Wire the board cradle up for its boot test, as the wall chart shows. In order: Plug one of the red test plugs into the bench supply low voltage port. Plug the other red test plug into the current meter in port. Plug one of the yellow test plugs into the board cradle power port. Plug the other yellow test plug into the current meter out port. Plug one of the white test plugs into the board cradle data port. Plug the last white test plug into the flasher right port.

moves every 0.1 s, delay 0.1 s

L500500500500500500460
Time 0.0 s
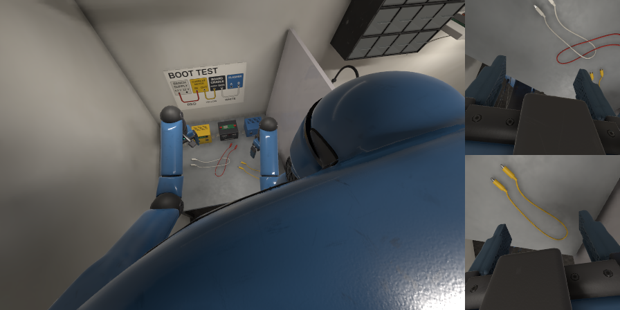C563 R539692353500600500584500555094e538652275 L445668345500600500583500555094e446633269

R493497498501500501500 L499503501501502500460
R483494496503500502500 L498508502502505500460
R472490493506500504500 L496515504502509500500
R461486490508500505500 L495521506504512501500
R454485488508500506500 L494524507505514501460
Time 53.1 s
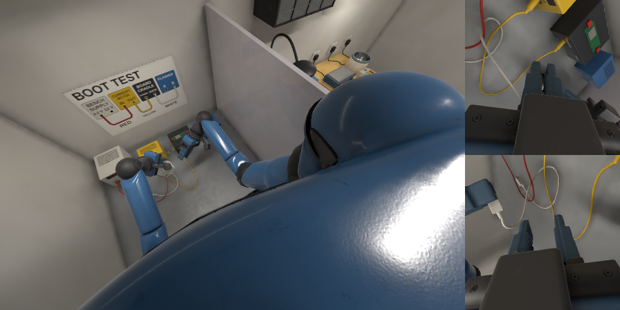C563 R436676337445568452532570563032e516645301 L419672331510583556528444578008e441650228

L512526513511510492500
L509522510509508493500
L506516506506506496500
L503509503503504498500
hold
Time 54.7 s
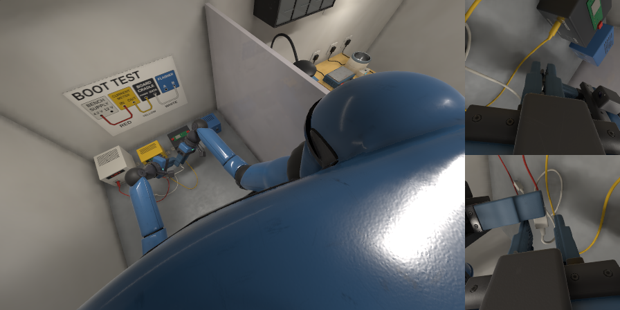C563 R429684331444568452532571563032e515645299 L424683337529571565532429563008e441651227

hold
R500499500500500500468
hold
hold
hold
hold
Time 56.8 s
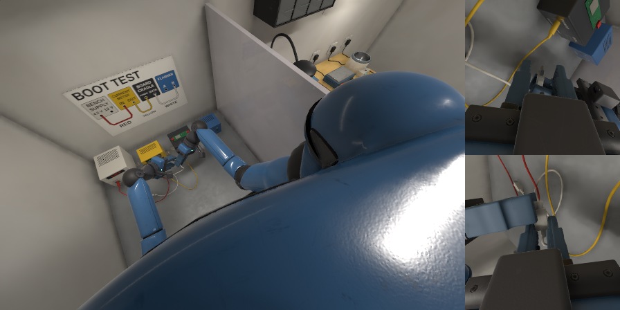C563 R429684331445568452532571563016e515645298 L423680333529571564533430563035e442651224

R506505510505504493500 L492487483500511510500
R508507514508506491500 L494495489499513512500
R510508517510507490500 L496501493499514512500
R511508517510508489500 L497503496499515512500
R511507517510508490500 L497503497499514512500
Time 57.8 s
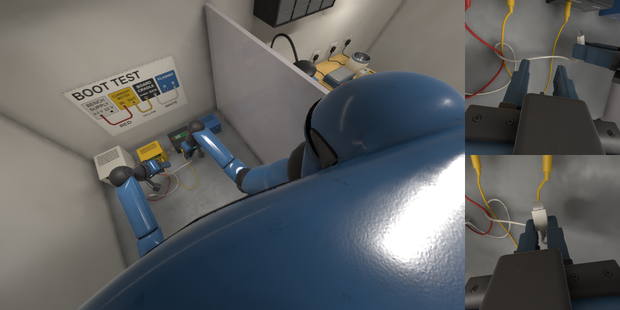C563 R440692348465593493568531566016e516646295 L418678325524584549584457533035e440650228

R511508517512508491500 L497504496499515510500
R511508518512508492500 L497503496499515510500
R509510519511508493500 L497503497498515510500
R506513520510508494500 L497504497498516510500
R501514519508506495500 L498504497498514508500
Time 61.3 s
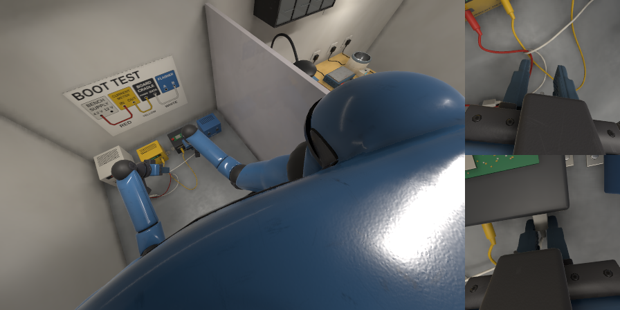C563 R442702367485596523583500555026e510643299 L414682321517592536598482500035e439649231

L494504492495486497500
L494504492494484496500
R499498500 L494504492494484496500
R501491498 L493505492494484497500
R504481496500500500504 L493505491494484497500
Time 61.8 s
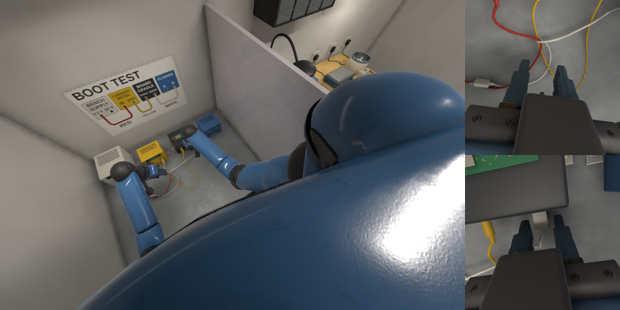C563 R443701367484596523583500555031e510644298 L411685317513595530592477531035e439650230

R509472492501500501500 L494504491494484497500
R516466490502500501500 L494504491494483497500
R527471488503500502500 L493504491494483498500
R533480488505500503500 L494504492495484498500
R529487491505501503500 L494502492495484498500
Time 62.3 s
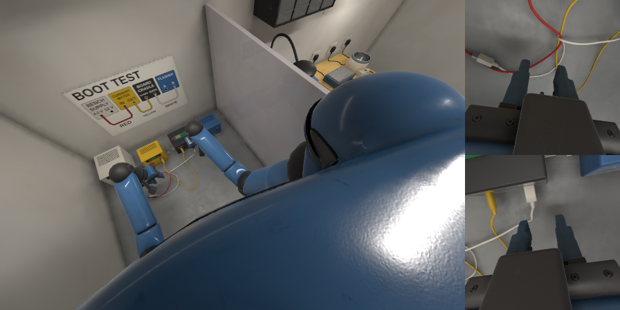C563 R454686361481594528583500555035e520648290 L407687312510597523576478561035e438650230

R521490494503501502500 L494501491495483499500
R511495497 L493501492495483499500
R503499499 L493501492495483499500
L493500492495483499500
R500500500 L493500491495484499500
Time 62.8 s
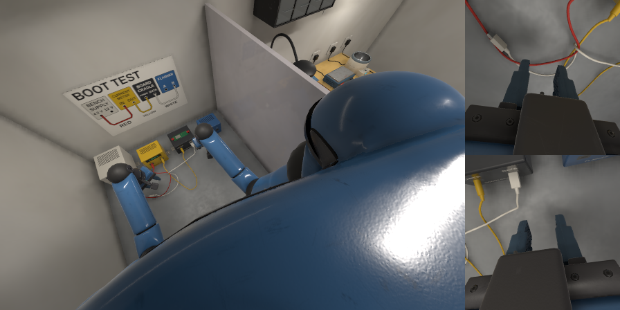C563 R459683360479593531584500555035e525650286 L403688307506599516551483584035e438650230

L493500492496484499500
L494501491496483500500
L494503491496483501500
L493505491496483501500
L493507492496483500500
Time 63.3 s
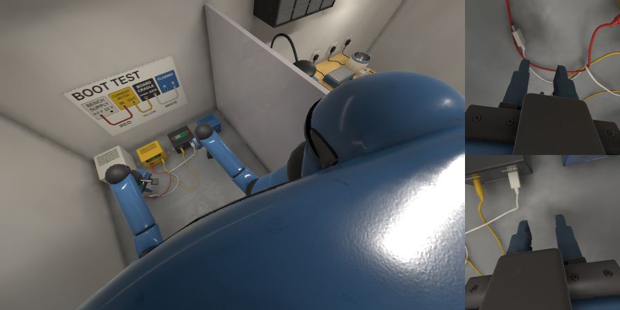C563 R459683360480593531584500555035e525650286 L400689303502599510525490596035e438650230

L494508492497483500500
L493508492497483501500
L493508491497483502500
L494508491497483502500
L494509491496484501500
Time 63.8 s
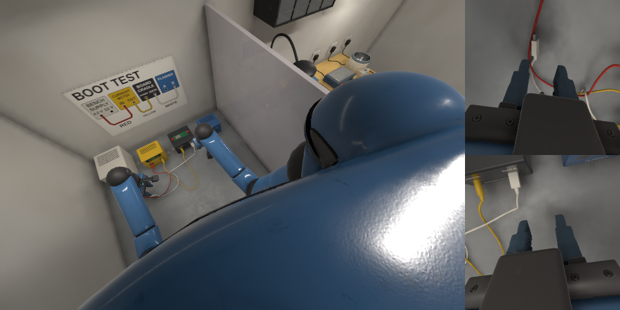C563 R459683360480593531584500555035e525650286 L396694298497600503488497599035e438650229

L495507493497487501500
L496505496498490501500
L498503498499495500500
hold
hold
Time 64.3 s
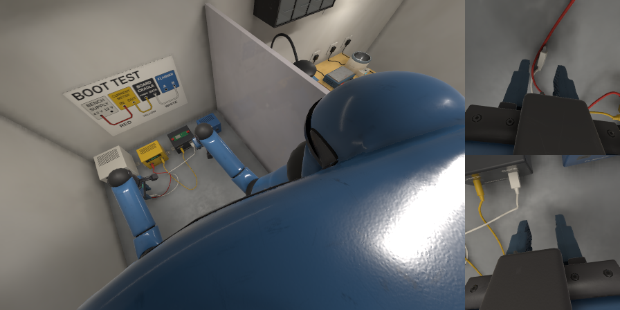C563 R459683360480593531584500555035e525650286 L394696296497600499473500596035e438650229

L501499500
L500500500500500500489
L494504499500503500500
L489509498500506500500
L491517498500505500500
L494523499500503501500
L497522499
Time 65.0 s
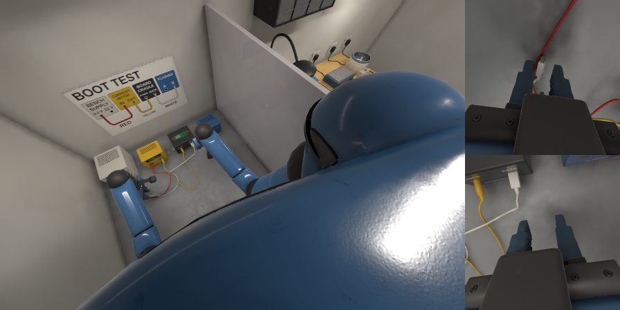C563 R459683360480593531584500555035e525650286 L390702295497600499480500598024e437650229

L499516499
L500508500
L500502500
hold
L500499500500500500476
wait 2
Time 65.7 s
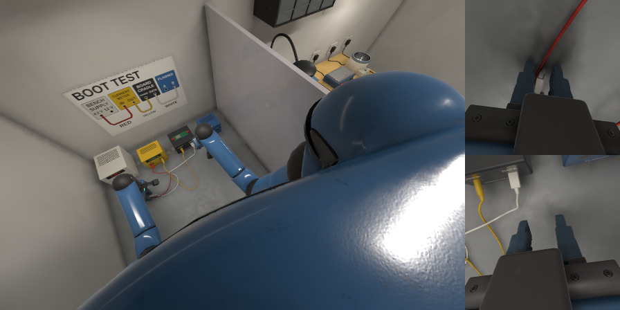C563 R459683360480593531584500555035e525650286 L390708295496600499480500598024e437650229

hold
hold
hold
hold
hold
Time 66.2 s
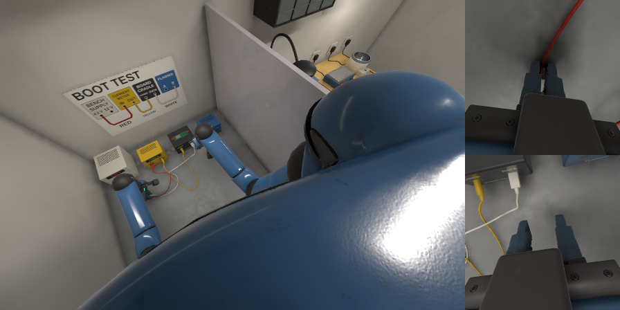C563 R459683360480593531584500555035e525650286 L390708295496600499480500598010e437650229

hold
hold
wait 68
L500500499500500500510
L500500500500500500505
L500500500
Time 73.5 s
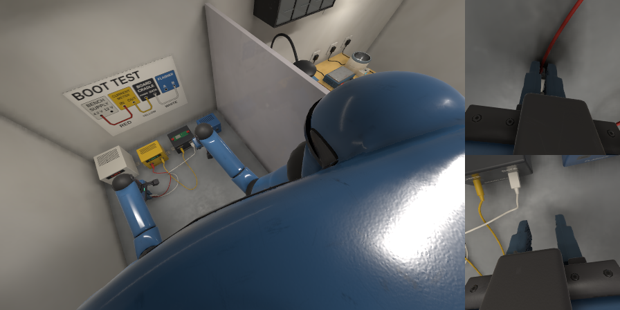C563 R459683360480593531584500555035e525650286 L390708295496600499480500598010e437650229

hold
hold
L500499500
L500498500500500500485
L500498500
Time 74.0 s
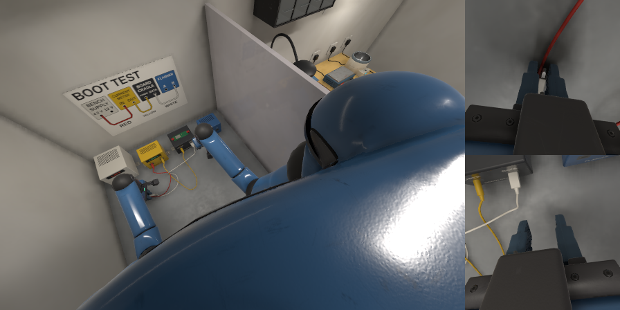C563 R459683360480593531584500555035e525650286 L390708295496600499480500598009e437650229

hold
hold
hold
hold
hold
hold
L500499500
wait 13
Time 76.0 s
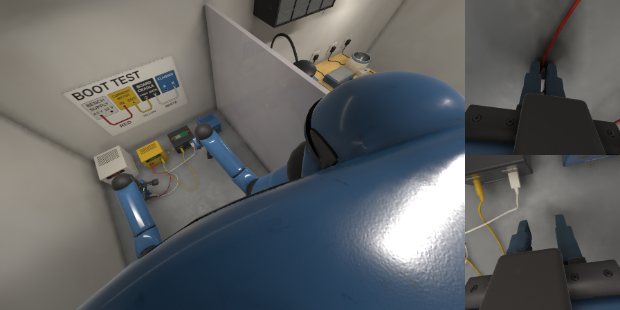C563 R459683360480593531584500555035e525650286 L390708295496600499480500598010e437650229

hold
hold
hold
hold
hold
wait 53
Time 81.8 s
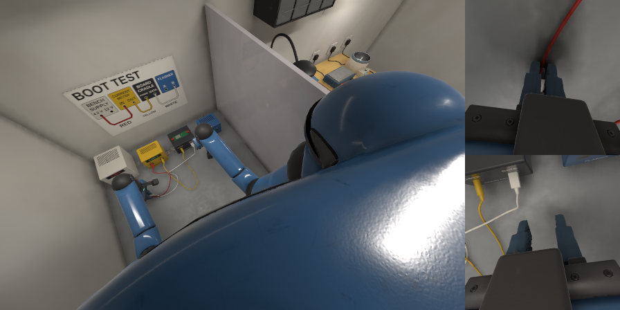C563 R459683360480593531584500555035e525650286 L390708295496600499480500598010e437650229

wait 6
L500500500500500500510
L500500500500500500505
hold
hold
L500499500
L500497500
L500496500501500500495
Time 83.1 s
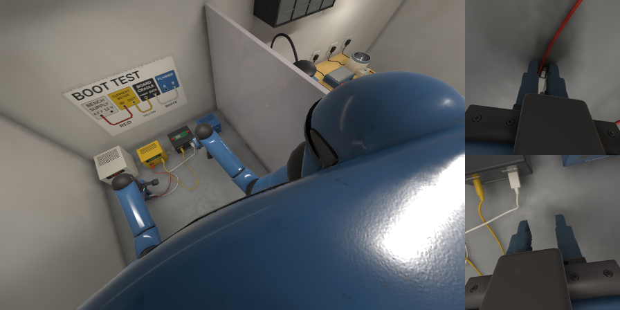C563 R459683360480593531584500555035e525650286 L390708295496600499480500598015e437650229

L500497500
hold
L500503500
L500506500500500500495
L500505500499500500490
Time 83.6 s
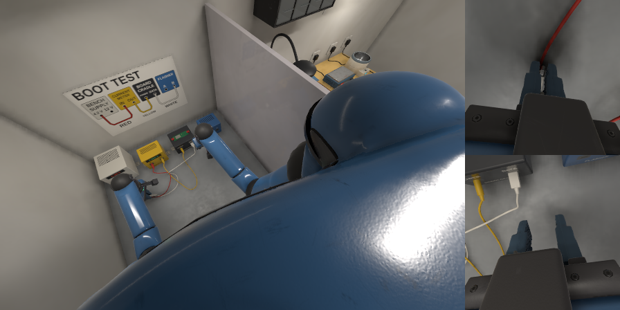C563 R459683360480593531584500555035e525650286 L390707295496600500480499598009e437650229

hold
hold
hold
L499493499
L496481500
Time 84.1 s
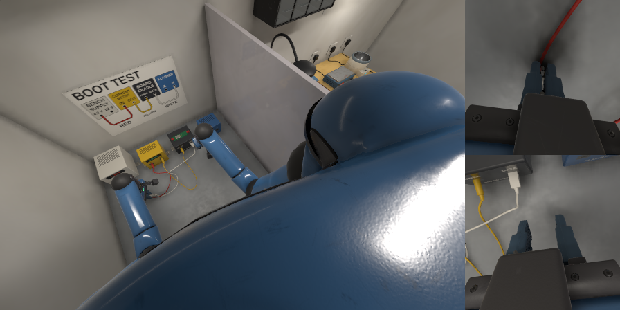C563 R459683360480593531584500555035e525650286 L389706295496600499480500598008e436650229

L489467501500498504500
L482458501500496507500
L478455501500495510500
L475455501499494512500
L474456501499494512500
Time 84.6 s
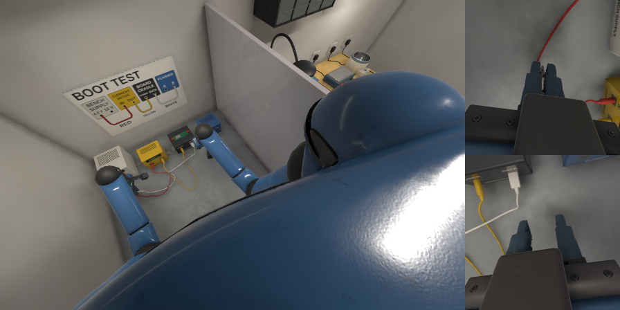C563 R459683360480593531584500555035e525650286 L379684296482598499473496596008e434648233

L475458501499494512500
L480466501499495510500
L486475501500497507500
L493487500500499504500
hold
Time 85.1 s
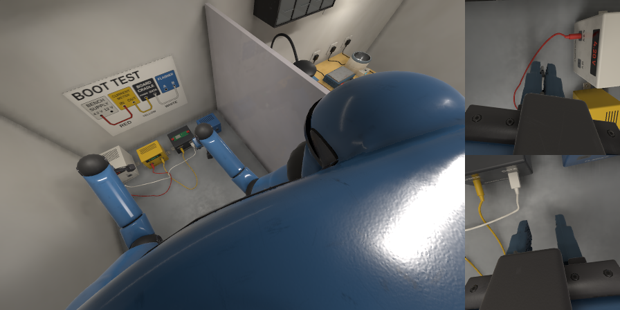C563 R459683360480593531584500555035e525650286 L370668296467594496467492594008e430646238

hold
L500500500
L502500501
L509500505502503499500
L518501510504508498500
L527503516506512497500
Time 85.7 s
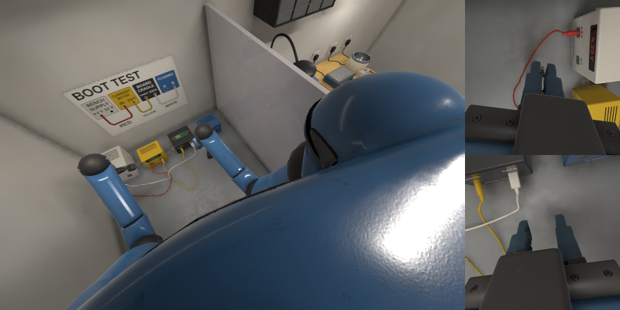C563 R459683360480593531584500555035e525650286 L374668299468595501473490596008e432647237

R500500499500499500497 L535504520507514497500
R499500498498498502500 L538503522508516496500
R498500496495497504500 L539504522509517495500
R498499493491495505500 L539504523509516496500
R497498491488493507500 L538504523509516496500
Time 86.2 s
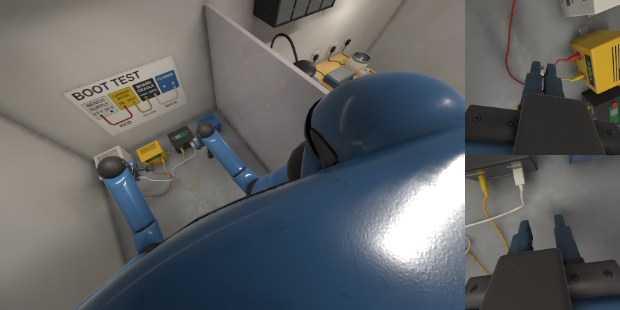C563 R458683358474594523581509558032e525650287 L395671311478595523500476597008e439649232

R496498491488492508500 L538505523509516495500
R496499491488492508500 L537506524509516494500
R496499490488493508500 L535508525510515494500
R496498490488493509500 L533511525510514493500
R496497490488492509500 L532512526510514492500
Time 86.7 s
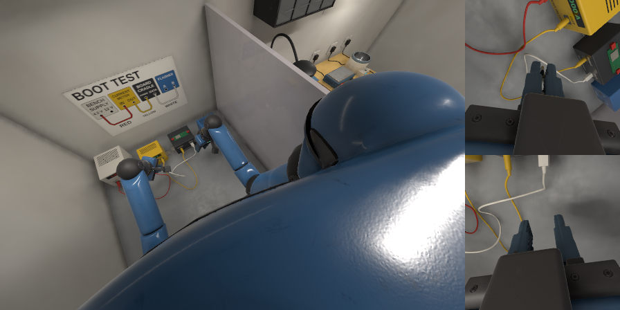C563 R456682352457590496568535564032e525649291 L415675324498590543525459588008e442650228

R496497490488492510500 L531513527510514492500
R496497490488493510500 L531514527511514492500
R497497491489493510500 L530513527511513492500
R497497491489493510500 L530513527511513492500
R497496491489494510500 L529513525510513492500
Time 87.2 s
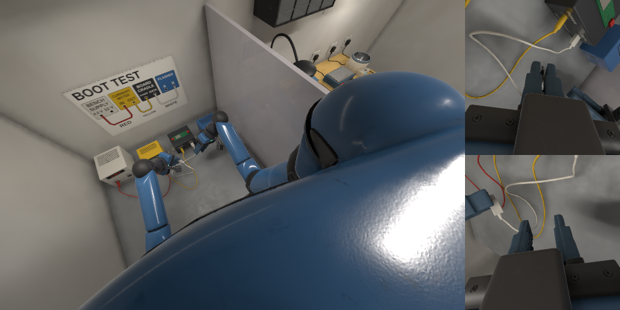C563 R454681347443577470549561562032e525648295 L432682339524579557538438569008e442650230

R497497493492495508500 L524510520508511493500
R498498495494496506500 L517507515506508495500
L508504508504504497500
R500499499 L502501502
hold
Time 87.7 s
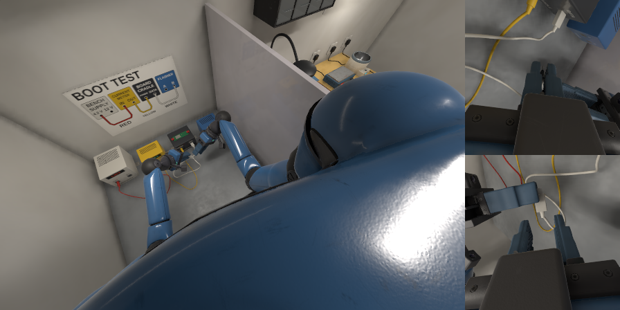C563 R453680345438568460540571558032e525647297 L441686346537571560540429558008e441649233

hold
R495505497
R490512494
R487514492
R487514491500501499500
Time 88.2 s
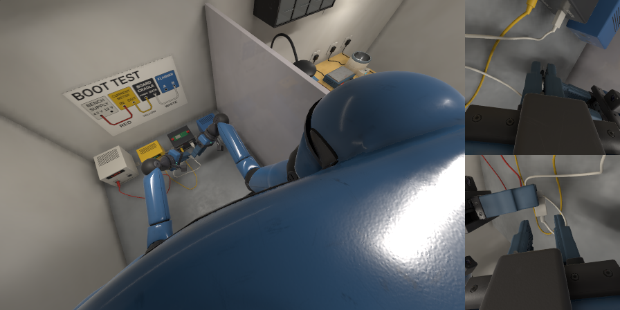C563 R449684342439568460540571558032e524648296 L440686346537571560540429558008e441649234

R489512492
R492510494500500500500
R496505497
hold
hold
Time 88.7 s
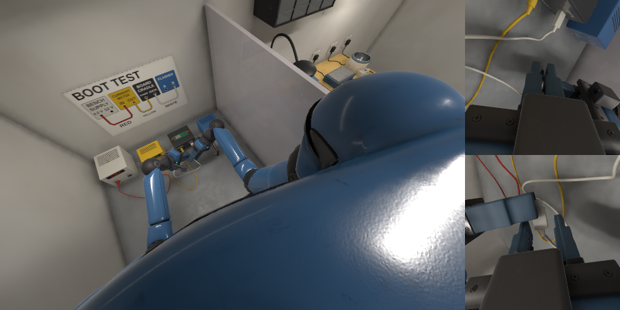C563 R446688340439568460541571558032e523648295 L440686346537571560540429558008e441649234

R500500500500500500468
hold
hold
hold
hold
hold
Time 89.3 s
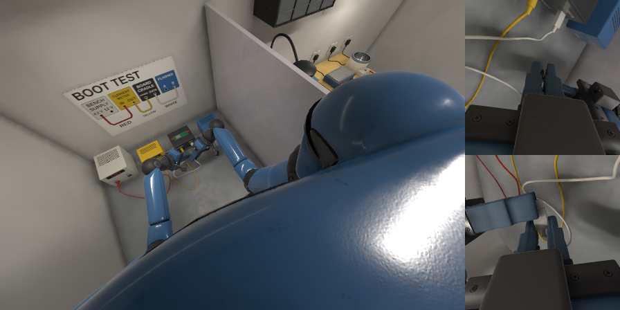C563 R445688340439568460540571558016e523648295 L440686346537571560540429558008e441649234

hold
hold
L500499499500500500516
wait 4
L500500500
L498496496500500500508
L494487489
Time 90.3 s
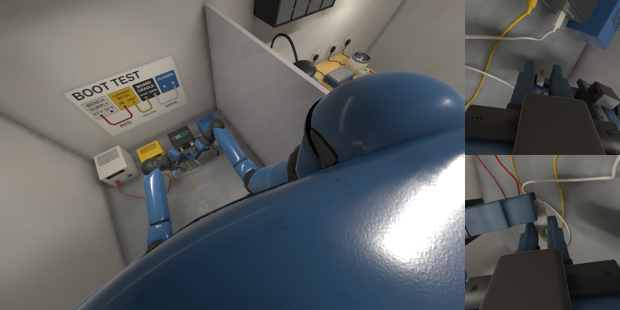C563 R446688340439568460541571558016e523648295 L440685345537571560540429558032e442649233

R503500503501501498500 L488481481499501503503
R509502510503502496500 L482478473498502507500
R516503518506504493500 L480482472496502511500
R523505526509506490500 L482492476495503515500
R527505530511506488500 L484499480494504517500
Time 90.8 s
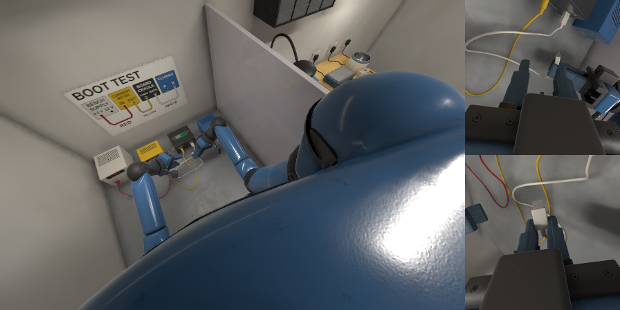C563 R452690348444577470551561561016e524648296 L431676332527578556553439560035e442651227

R528504532512507488500 L485501481493504517500
R528503533512507488500 L484500482493504517500
R528504531512507488500 L483499481493505517500
R528503532512508488500 L484499481493505517500
R529503532512508488500 L484499481493505516500
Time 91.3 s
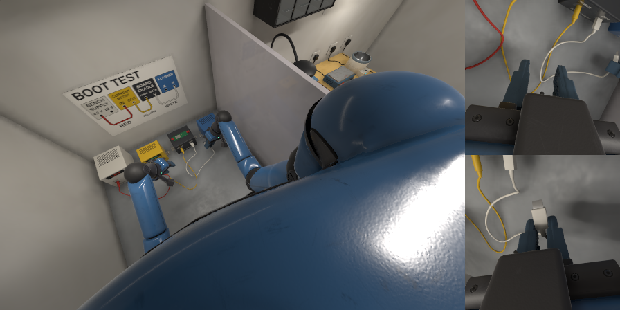C563 R468692366461592495571533563016e526648297 L422676322504590544573468560035e444651225

R529504532512507488500 L484499481492504516500
R529506532512507488500 L484499481492504516500
R525510532512507489500 L486499483493504514500
R520516531511507491500 L489499487494504511500
R511518526508505494500 L493499491496502507500
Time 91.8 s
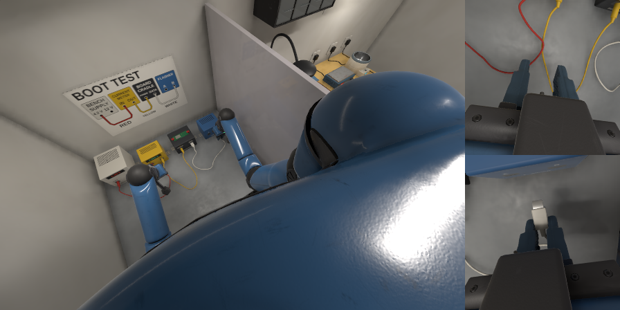C563 R483697383482596520583504556016e526647299 L414676312482593533583497556035e445651222

R500517519
R494512512 L499500499500500501500
R496505505501500500500
hold
hold
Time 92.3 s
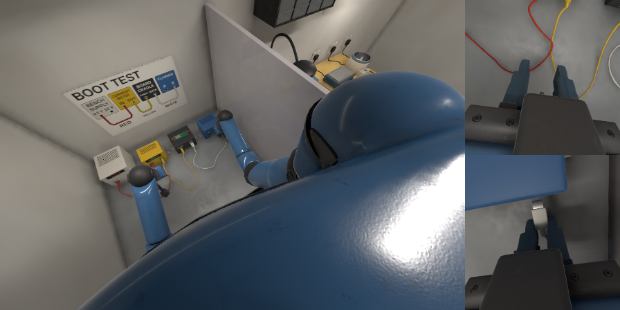C563 R482702389485596523584500555016e524646302 L413676311479593532583500555035e445651221

hold
hold
R498500503
R496500506
R494500507
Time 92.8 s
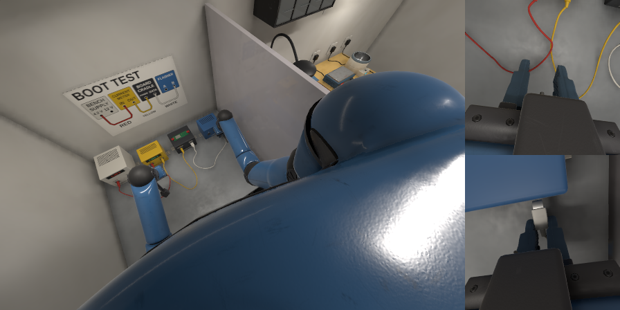C563 R481702390484596524584500555016e523645304 L413676311479593532583500555035e445651221

R494500507
R494500509
R493501511
R493501511
hold
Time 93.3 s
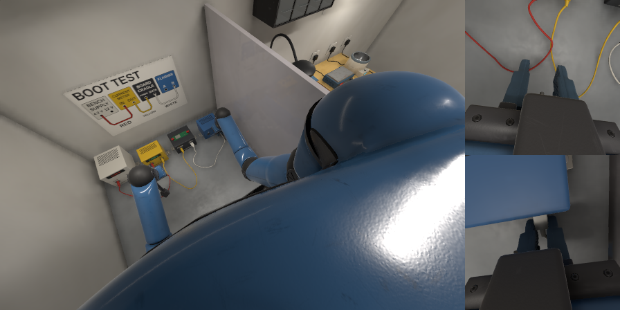C563 R479702393485596522584500555016e521644308 L413675312479592532583500555035e445651222

hold
R496500507
R498500503
R501500499
hold
R500500499
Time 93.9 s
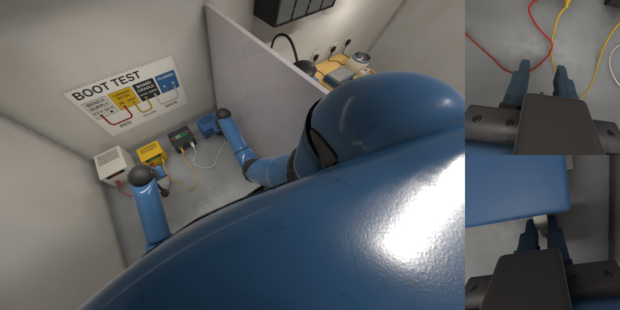C563 R480702392485596523584500555016e523644305 L413676311479593532583500555035e445651221

R500500499
hold
R500500499500500500515
hold
hold
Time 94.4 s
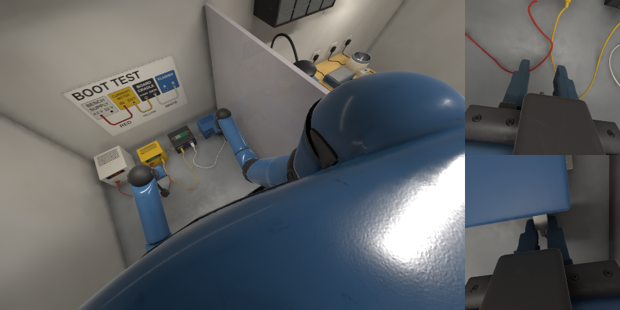C563 R480702392485596524584500555016e523644305 L413676311479593532583500555035e445651221

hold
hold
hold
R501497500
R502488497
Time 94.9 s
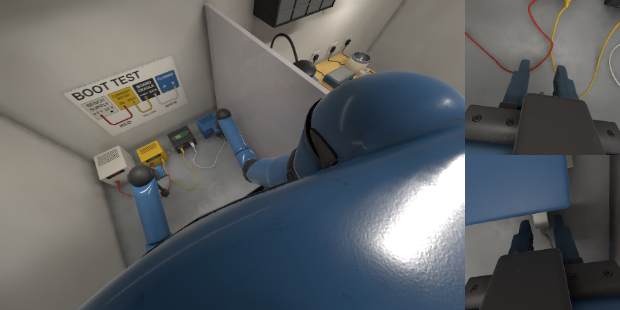C563 R480702392485596524584500555031e523644305 L413675311479593532583500555035e445651221

R504477493
R510468485501500501500
R516463477502500502500
R520464470504499502500
R522468468504499503500
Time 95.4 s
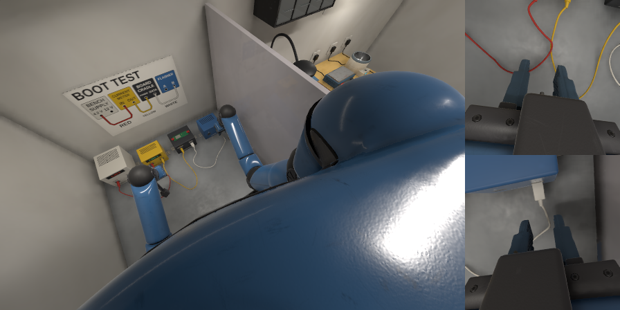C563 R487685382482595527583500555031e528649294 L413676311479593532583500555035e445651221

R519476472503500503500
R513483480503500502500
R506492490 L500500501
R502498497
hold
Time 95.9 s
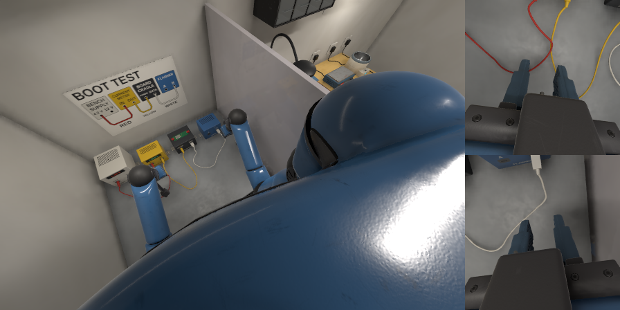C563 R493677373479593531583500555031e533651285 L413675311479593532583500555035e445651221

hold
hold
hold
hold
hold
